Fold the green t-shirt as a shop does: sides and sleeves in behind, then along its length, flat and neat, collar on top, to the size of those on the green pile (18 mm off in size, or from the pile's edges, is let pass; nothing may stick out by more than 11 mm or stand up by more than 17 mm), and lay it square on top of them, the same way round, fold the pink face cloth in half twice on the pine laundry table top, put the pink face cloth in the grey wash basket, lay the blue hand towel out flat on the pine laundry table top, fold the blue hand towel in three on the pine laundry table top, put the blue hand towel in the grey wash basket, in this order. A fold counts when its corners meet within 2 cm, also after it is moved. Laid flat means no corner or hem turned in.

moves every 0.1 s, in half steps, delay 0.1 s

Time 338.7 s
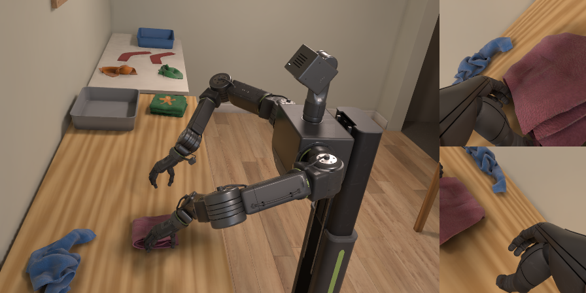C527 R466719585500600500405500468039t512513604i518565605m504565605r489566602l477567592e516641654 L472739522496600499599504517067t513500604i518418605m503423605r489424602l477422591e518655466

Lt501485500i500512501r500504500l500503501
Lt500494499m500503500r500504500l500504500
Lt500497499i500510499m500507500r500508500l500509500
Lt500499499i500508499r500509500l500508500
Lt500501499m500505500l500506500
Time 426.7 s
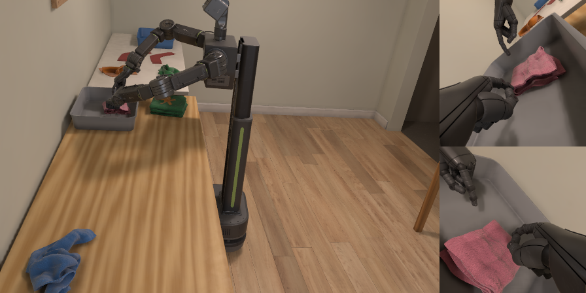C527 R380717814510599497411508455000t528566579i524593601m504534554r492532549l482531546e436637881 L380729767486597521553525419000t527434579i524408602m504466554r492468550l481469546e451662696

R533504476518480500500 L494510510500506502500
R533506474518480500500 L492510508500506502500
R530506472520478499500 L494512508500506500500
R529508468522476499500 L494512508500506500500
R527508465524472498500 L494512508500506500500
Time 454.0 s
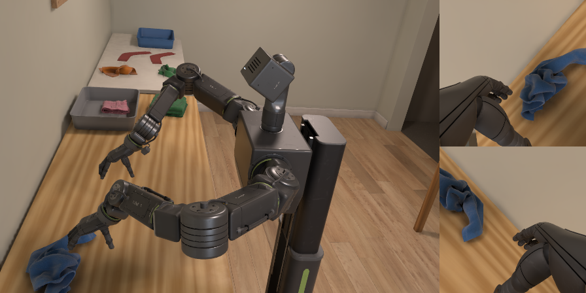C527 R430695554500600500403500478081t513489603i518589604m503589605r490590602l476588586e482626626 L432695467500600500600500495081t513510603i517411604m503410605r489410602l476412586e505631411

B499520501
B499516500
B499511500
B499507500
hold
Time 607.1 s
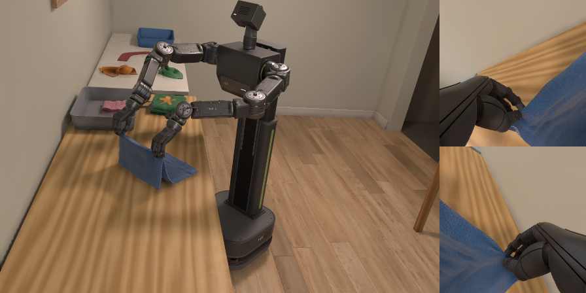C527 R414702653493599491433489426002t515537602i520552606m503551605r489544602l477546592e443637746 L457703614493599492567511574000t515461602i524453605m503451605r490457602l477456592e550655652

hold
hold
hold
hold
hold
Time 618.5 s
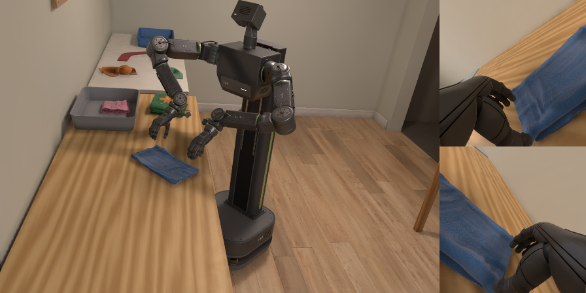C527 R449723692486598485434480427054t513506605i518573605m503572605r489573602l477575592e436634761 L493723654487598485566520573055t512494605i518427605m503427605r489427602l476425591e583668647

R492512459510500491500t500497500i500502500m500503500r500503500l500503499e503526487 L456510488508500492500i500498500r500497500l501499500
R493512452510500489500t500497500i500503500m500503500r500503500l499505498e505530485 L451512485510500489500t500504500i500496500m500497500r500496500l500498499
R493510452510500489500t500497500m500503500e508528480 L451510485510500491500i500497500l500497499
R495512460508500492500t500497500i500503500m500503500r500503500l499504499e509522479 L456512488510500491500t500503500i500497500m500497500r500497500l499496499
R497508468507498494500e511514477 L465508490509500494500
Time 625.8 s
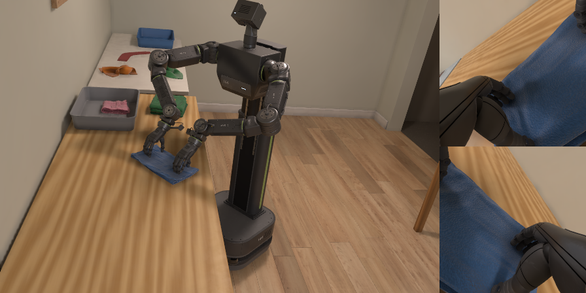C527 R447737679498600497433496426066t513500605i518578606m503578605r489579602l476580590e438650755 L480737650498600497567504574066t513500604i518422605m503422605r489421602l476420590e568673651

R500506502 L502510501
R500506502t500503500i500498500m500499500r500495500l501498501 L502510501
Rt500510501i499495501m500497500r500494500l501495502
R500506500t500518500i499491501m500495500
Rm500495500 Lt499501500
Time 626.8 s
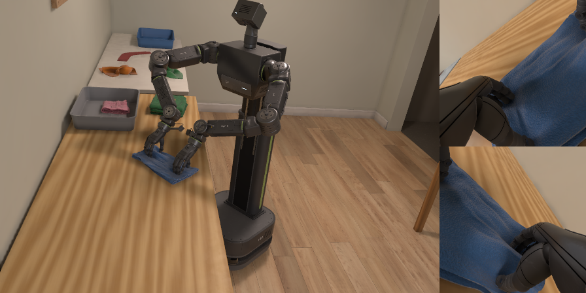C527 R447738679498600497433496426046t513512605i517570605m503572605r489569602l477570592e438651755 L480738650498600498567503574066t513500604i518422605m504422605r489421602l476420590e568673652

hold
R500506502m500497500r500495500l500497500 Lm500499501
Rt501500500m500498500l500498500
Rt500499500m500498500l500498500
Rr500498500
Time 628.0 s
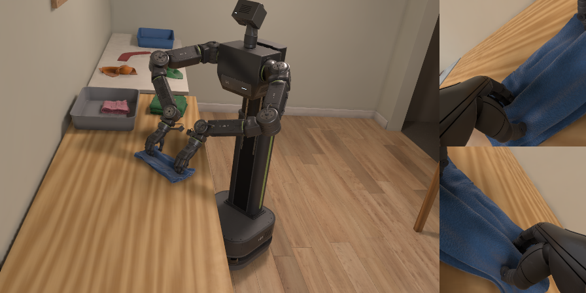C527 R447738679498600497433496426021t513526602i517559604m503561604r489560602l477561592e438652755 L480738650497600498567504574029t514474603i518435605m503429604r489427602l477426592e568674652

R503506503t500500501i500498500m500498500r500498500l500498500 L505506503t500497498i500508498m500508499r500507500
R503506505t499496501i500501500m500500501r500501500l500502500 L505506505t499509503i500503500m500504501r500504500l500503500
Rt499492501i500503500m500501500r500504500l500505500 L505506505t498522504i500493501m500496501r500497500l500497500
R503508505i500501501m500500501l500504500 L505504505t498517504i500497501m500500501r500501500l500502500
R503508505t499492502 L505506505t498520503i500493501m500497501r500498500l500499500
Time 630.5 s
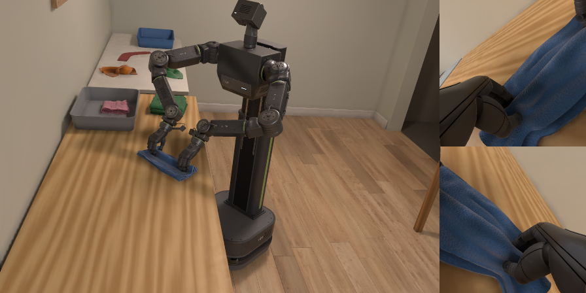C527 R449738681497600496433495426009t514533602i518555606m503554605r489551603l477550592e438652756 L483738653496600497567505574009t515465601i517442605m503443605r489447602l477447592e570675652

Rt503525487i499480493l500499500 L507508504m501509497r501503500l500501500
R503508505 L508510506t501480489i499520493
Ri498480493 Lm500510497
R505510505 L505510505
Rl500499500 Lm500509497
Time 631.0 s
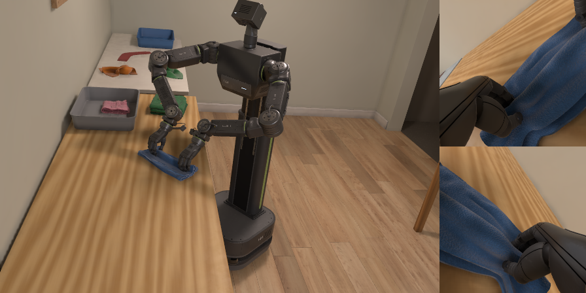C527 R449738681497600496433495426009t514533603i519555606m504554605r490550603l476549592e438652756 L483738653496600497567505574009t515465601i517443606m503444605r490448603l476448592e571675652

R503508505m500490496 Lt501479489
hold
Ll500501500
Li500521493m501509497
Lr500503499
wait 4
R501504504 L503504503
R501498504 L503498503
R501492504r500497499 L503492503
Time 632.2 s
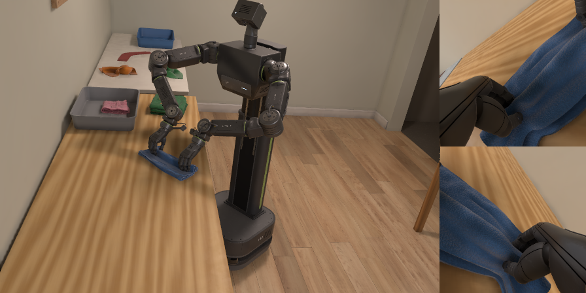C527 R449738682497600496433496426008t514533603i518555606m503553605r490550603l476548592e438652756 L483738653497600497567505574009t516465601i518443606m504444605r490448603l476449592e571675652

R500486502 L503486503m500509497
R500480502t503526486i499480492 L502480501m500509497
R502476501 L502476501
R500472502 L500474500t501478489l500501500
R500472500498500500500r500497500 L498472499498500500500t501478488i499520493r500502500
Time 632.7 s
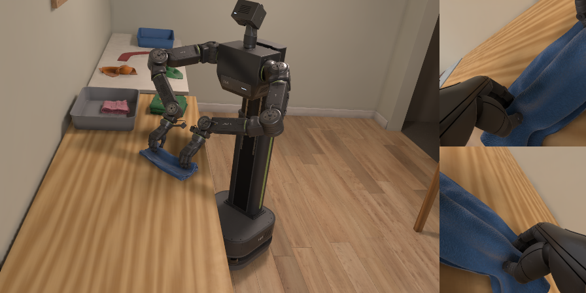C527 R449734682498600497433496426008t514533603i518554606m503553605r489549603l476548592e437649757 L484734654497600497567504574008t516465602i518444606m503446605r490449602l476449592e572673651

R498470499499500502500 L497470497m500509497
R498472499497500503500 L497470497497500503500
R497472497 L497472495t501477488r500502499
R497476497497500503500 L495476495497500503500r500503499
R497478497497500505500 L495478495497500503500i498521493l500501500
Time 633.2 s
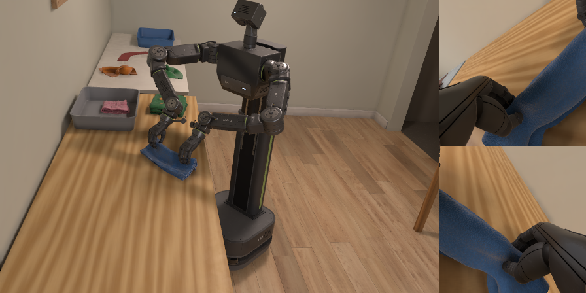C527 R448728681496600495433494426008t514533603i518554606m503553605r489548603l476548592e436646758 L483728652496600496567506574007t516465602i518444606m503446605r489450603l476450592e572671650

R498480499 L495480495497500503500i498521492m501509496
R498482499497500503500 L497482495497500503500
R498486499497500503500 L497484497t502476487m501510496
L500490498i501521492
R500496500
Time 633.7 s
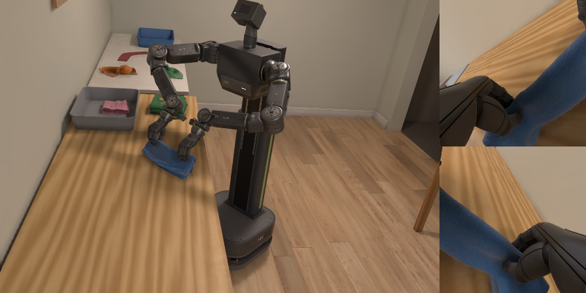C527 R448724680494600493433491426008t514533603i518554606m503553605r489548603l476548592e436644759 L481724651494600493567509574007t515465602i516444606m503446605r489451602l476451592e572670649

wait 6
R500498502
hold
hold
hold
R498488499 L498486499498500500500
R495476495 L494474493e493486496
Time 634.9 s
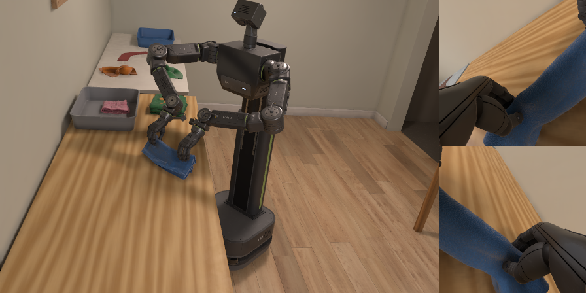C527 R447724680494600493433490426008t514533603i518554606m503553605r489548603l476548592e436643759 L481724651494600493567509574007t516465602i518444606m504446605r489451602l476451592e572669649

R492466492 L491466490e492480494
R492462492 L491462490e492478494
R491458490 L489458490e492478494
R491454490 L489454490499500502500e492478494
R492450492 L489452490
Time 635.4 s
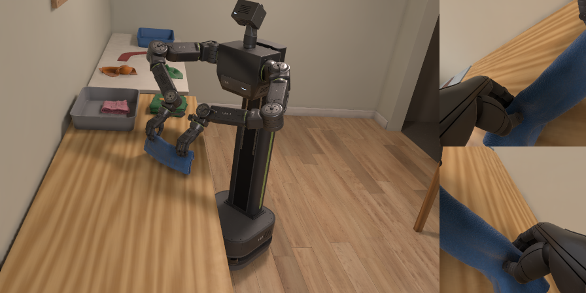C527 R446717678494600493433491426008t514533603i518554606m503553605r489548603l476548592e436639759 L479717649494600493567509574007t516465602i518444606m504446605r489451602l476451592e570665648

R492446492 L491446490
R492442494499500502500 L494442491
R495438495 L494438493e492458492
R498434499m501490496 L498434499499500502500e494448491
R500432500 L500432502e494440491
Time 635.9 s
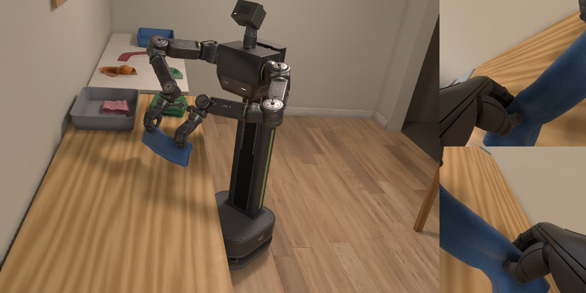C527 R444705676493599492434490426008t514533603i518554606m503553605r489548603l476548592e436632761 L477705646493599492567510574007t516465602i518444606m504446605r489451602l476451592e569659646

R500430502 L503430503e496438493
R503432503498500500500 L502432501498500500500e498432492
R503432503e505464513 L503432503e497432497
R503434505499500502500e504478507 L503434503498500500500e498436499
R503434505e506462509 L503434503e500436502
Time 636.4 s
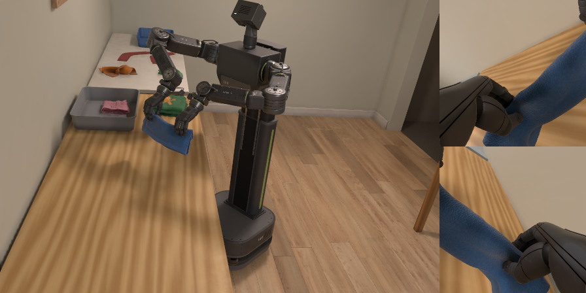C527 R444690676493599492434489426008t514533603i518554606m503553605r489548603l476548592e436624764 L477690646492599491567512573007t516464602i518444606m504446605r489451602l476451592e569645645

R506440507499500502500 L505440505499500502500e499436504
R506444507 L506444507e503438505
R506448507 L506448507e500442508
R506454507498502500500 L506452507498500500500e502448508
R506458507 L505456505e502450510
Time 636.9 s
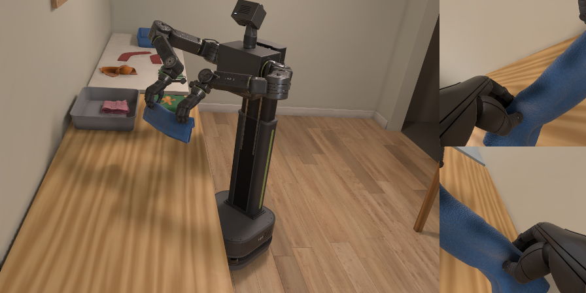C527 R444677677492599491434487426008t514533603i518554606m503553605r489548603l476548592e437617767 L477677647491599490567513573007t516464602i518444606m504446605r489451602l476451592e570630645

R506460507499500502500 L506460507e501448512
R508464508 L506464507e503454512
R506474507 L505474505e502470508
Le499486504
hold
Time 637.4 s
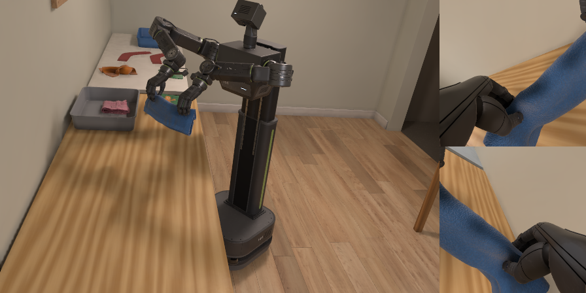C527 R445669678491599490434486426008t514533603i518554606m503553605r489548603l476548592e438613769 L478669648491599490567514573007t516464602i518444606m504446605r489451602l476451592e571620648

hold
hold
hold
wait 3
B499501499
B497506494
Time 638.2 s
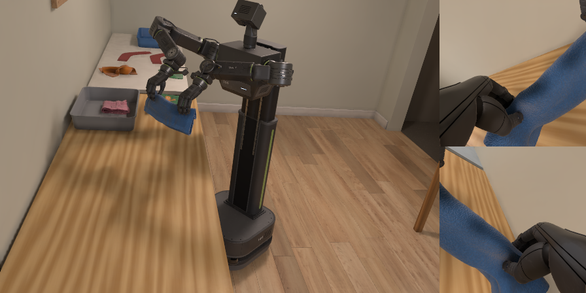C527 R445668678491599490434486426008t514533603i518554606m503553605r489548603l476548592e438612769 L478668648491599490567514573007t516464602i518444606m504446605r489451602l476451592e571619648

L503498503 B493513487
L507498503499498502500 B488521479
B483529471
B480536464
L506498499500500500500 B477543458
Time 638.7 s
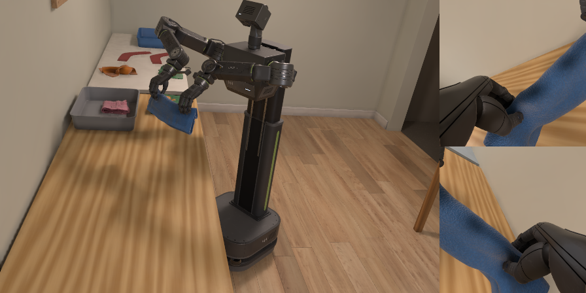C527 R449669683490599491429487431008t513533603i518554606m503553605r489548603l476548592e448612774 L480669651490599490571514569007t516464602i518444606m504446605r489451602l476451592e574619645

Ri499480492 B474548452
L501500498r500502500 B472553447
B471556444
B469559442
Rl501499500 B468561440
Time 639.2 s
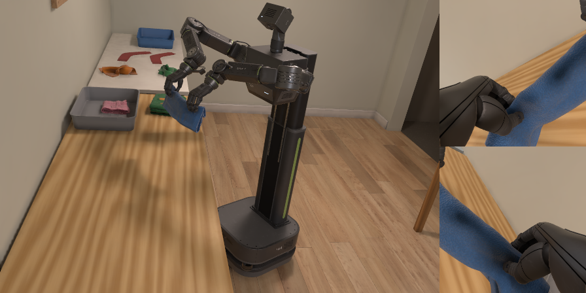C527 R464668695489599493418486445008t513533603i518554606m503553605r489548603l476548592e480612786 L489668658489599492582514555006t517464602i518444606m504447605r489452603l476451592e579619635

B468562438
B468562439
B468561440
Li499522492l501501500 B470558443
B472554446
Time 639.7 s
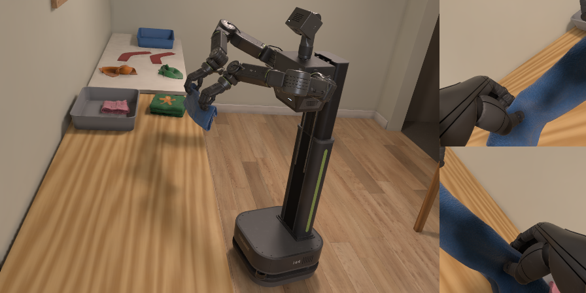C527 R486668706487599495407486465008t511533603i519554606m503553605r489549604l477547592e521613791 L502668665487599495593514535006t518464602i518444606m504447605r489452603l476451592e584619622

B474549451
B476544456
B479538462
B483531469
Rt506527486 B487523477
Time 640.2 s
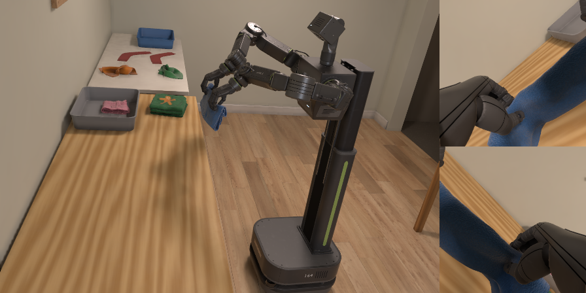C527 R504668711486599498403486482008t511533603i519553606m503553605r489549604l477547592e554613788 L512669667486599497597514518005t519464602i516444606m504448605r489453603l477452592e585619611

B491516484
B495508492
Rr501496498
Ri498480493
Lr500501500
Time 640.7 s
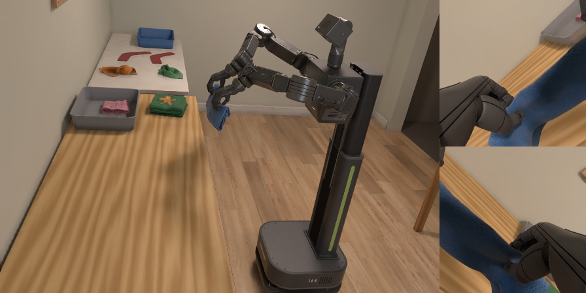C527 R509668712486599499402486487008t510533603i519553606m503553606r489549604l477547592e563613786 L515669668486599498598514513005t519464602i516444606m504448605r489453603l477452592e585619608

Ri498480492m500489496r500496499
Rl500499500
Rt506528485r500495499
Rm501489495
hold
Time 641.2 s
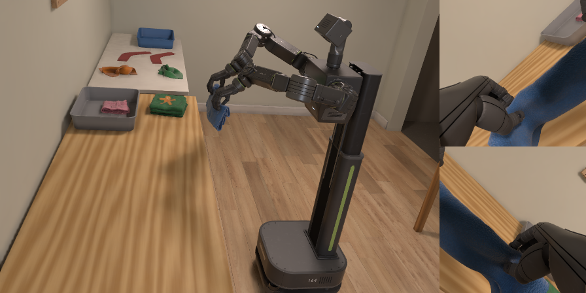C527 R509668712486599499402486487007t511532603i520552606m503552606r489549604l477547592e563612787 L515668668486599498598514513005t519464602i516444606m504448605r489453603l477452592e585619608

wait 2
R502500500 L502500500
R496506499 L496506499
R487514499 L487514499
R481520498 L481520498
R479524499500502502500 L477524497500500502500
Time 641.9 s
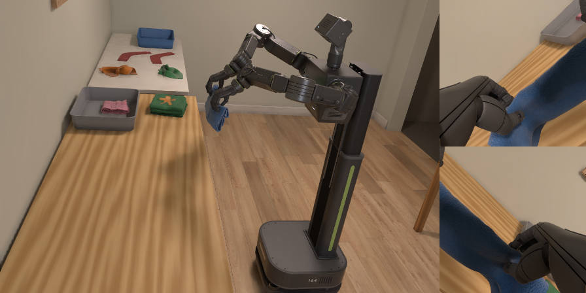C527 R508670712486599499402486487007t511532603i520552606m503552606r489548604l477547592e563613786 L513670668486599498598514513005t519464602i516444606m504448605r489453603l477452592e585620608

R479526499 L479524497
R481526498 L479526497500502502500
R481528498499500502500 L479526497
R479528497 L477530497
R477532497 L477532497499500502500
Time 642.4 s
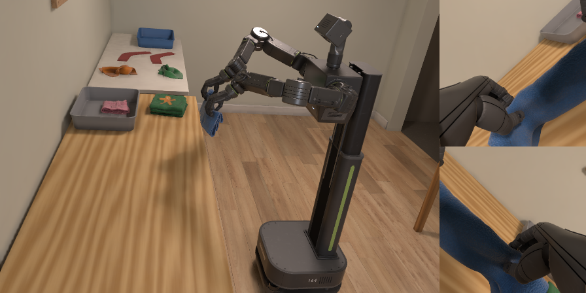C527 R502676711485599499402485488007t511532603i520552606m503552606r489548604l477547592e560617784 L508676667485599498598515512005t519464602i516444606m504448605r489453603l477452592e582624610

R477534497499502502500 L476536495
R477538499 L476536495501500504500
R477540497 L477540497e485524514
R477544497499500504500 L477542497e487522513
R479546497 L477546497499500502500e485524516
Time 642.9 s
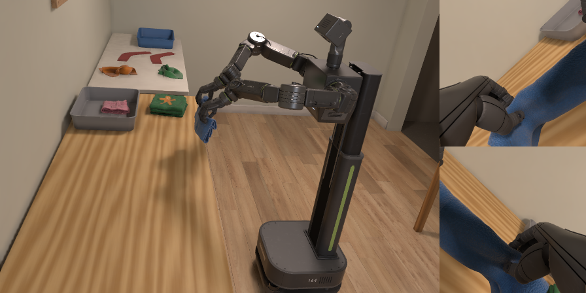C527 R496685710485599498402484489007t511532603i520552606m503552606r489548604l477547592e557622781 L502685666484599498598516512005t519464602i516444606m504448605r489453603l477452592e579629612

R479550499 L479548497499502504500e487528513
R479550499501500504500 L479552497
R481554498499500504500 L481554496499500504500
R481558498499500504500 L481558498499500504500
R481560498499500504500 L483560498499500504500
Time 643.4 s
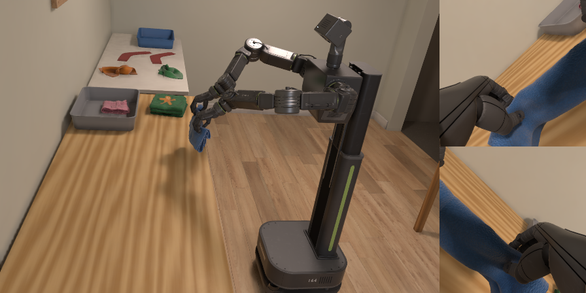C527 R491697710482598498402482488007t511532603i520552606m503552606r489548604l477547592e555630777 L496697666482598498598518511005t519464602i516444606m504448605r489453603l477452592e577635615

R484560500499500504500 L485560497499500504500
R489558498499500504500 L489560498
R498558500 L496558501501500504500e493536514
R511556502 L511556502e496532509
R525554502 L523552503e500532502
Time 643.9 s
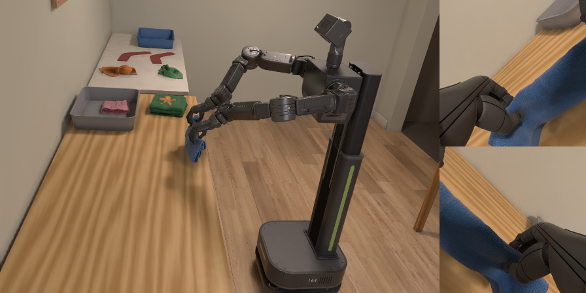C527 R488711709480598498403480488007t511533603i520552606m503552606r489548604l477547592e553639774 L493711665480598498597520511005t519463602i516444606m504448605r489453603l477452592e574644618

R536542504 L536542504e505526495
R545532506 L544534504e509520487
R549520507 L550522504e507512488
R553516508 L555516506
R551514508 L553512506
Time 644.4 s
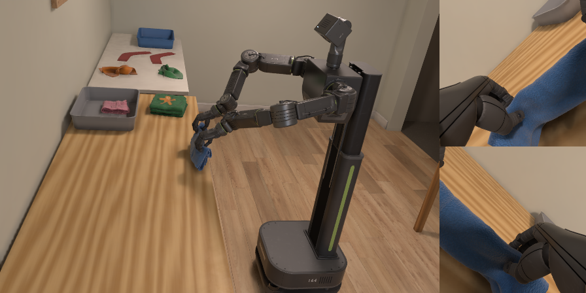C527 R496720710480598497403479488007t511533603i520552606m503553606r489548604l477547592e553644776 L501720666479598498597521511005t519463602i516444606m504448605r489453603l477452592e576649616

R549514507 L548514505
R540518505 L540518505500500498500
R534522504501500498500e500506498 L532522505
R526528504501500496500 L523528503501500496500
R517530502501500494500 L517530502501500494500
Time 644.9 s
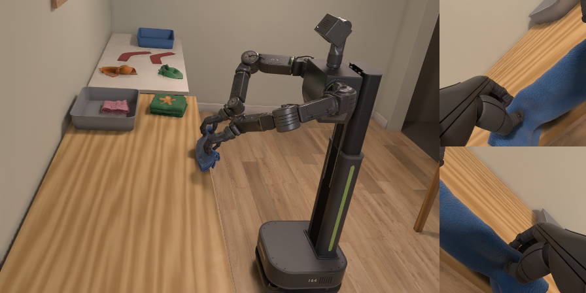C527 R506724712480598498403480488007t511533603i520552606m503552606r489548604l477547592e554646779 L511724668480598498597520511005t519463602i516444606m504448605r489453603l477452592e578652613

R511532502501500494500 L511530502500500492500
R504530501501500494500 L506530501501500494500
R500530502501500494500 L502532500501500494500e493510514
R500528500 L500528500
R500520500 L500518500
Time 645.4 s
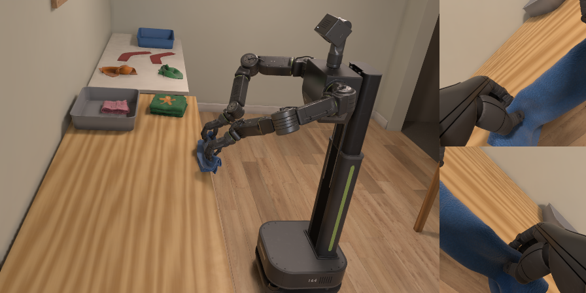C527 R507731712485599498402485488007t511532603i520552606m503552606r489548604l477547592e554649777 L512731668485599498598515511005t519464602i516444606m504448605r489453603l477452592e578655614

hold
L502502500
hold
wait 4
R496498501 L496500499500498498500
R490498500 L489500498
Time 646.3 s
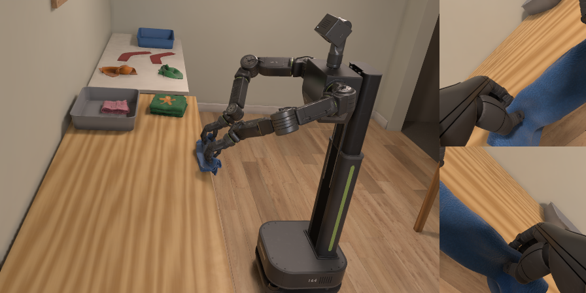C527 R507733712486599498402486488007t511532603i520552606m503552606r489548604l477547592e554651776 L512733668486599498598515511005t519464602i516444606m504448605r489453603l477452592e577656615

R484500500 L483500498
R479500499500502498500 L479500497
R477500497 L476502495
R473500498 L474502496
R471500499 L472502496
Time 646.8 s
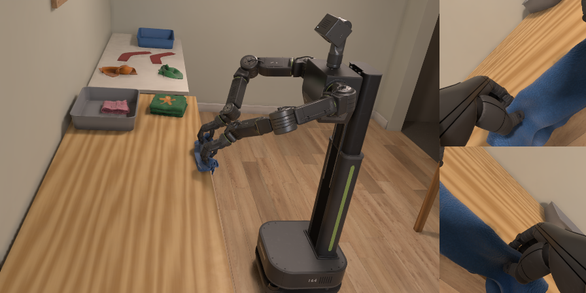C527 R502733711487599498402487489007t511532603i520552606m503552606r489548604l477547592e554651775 L507733667487599498598514512005t519464602i516444606m504448605r489453603l477452592e576656617

R470502497 L470502495
R470502497 L470504495
R471502499 L470504497
R473502498 L474504496
R477502497 L476504495e492500518
